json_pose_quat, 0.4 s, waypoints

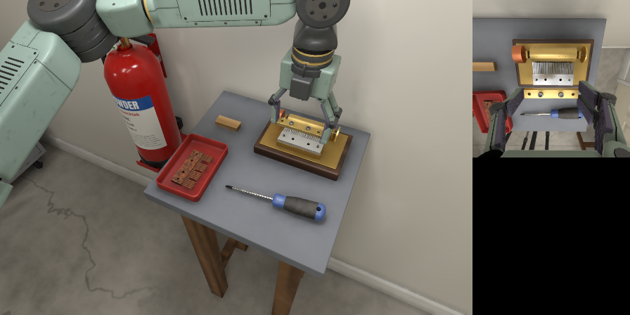R 549 -470 108, -1 1 -100, -39 -92 -1, 92. Base. Camera 116 -397 547, 62 8 -78, 7 -100 -5
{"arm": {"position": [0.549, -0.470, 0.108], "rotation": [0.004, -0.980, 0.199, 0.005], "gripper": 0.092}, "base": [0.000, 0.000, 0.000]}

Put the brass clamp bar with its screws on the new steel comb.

{"arm": {"position": [0.556, -0.476, 0.091], "rotation": [0.001, -0.980, 0.199, -0.001], "gripper": 0.082}}
